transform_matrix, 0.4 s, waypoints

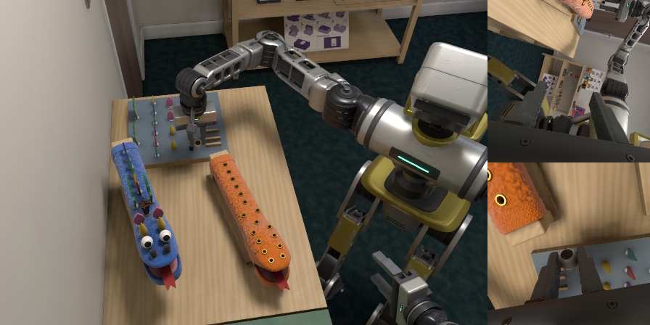R 262 -537 147, 0 0 -100, 80 -61 0, 22. L 328 57 202, -44 -84 -31, -15 -27 95, 56. Base. Camera 887 134 1107, -51 -41 -76, -63 78 1
right matrix: 0.605 0.796 -0.004 0.262 0.796 -0.605 -0.002 -0.537 -0.004 -0.002 -1.000 0.147; gripper: 0.022
left matrix: 0.885 -0.148 -0.442 0.328 -0.466 -0.268 -0.843 0.057 0.006 0.952 -0.306 0.202; gripper: 0.056
base: 0.000 0.000 0.000

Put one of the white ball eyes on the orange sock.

right matrix: 0.553 0.833 -0.007 0.332 0.833 -0.553 0.004 -0.416 -0.001 -0.008 -1.000 0.184; gripper: 0.000
left matrix: 0.885 -0.148 -0.442 0.328 -0.465 -0.268 -0.844 0.057 0.006 0.952 -0.306 0.202
